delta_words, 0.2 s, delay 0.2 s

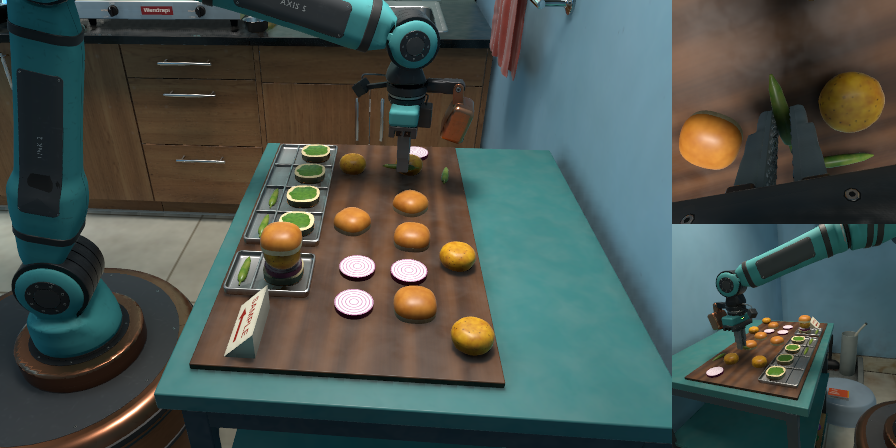R 117 460 906, 0 100 0, 20 0 98, 12. Base. Camera 518, -1 55 84, 100 1 0

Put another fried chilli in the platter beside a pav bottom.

R left 108 up 12 away 14 cw 40 close 3 B500500500
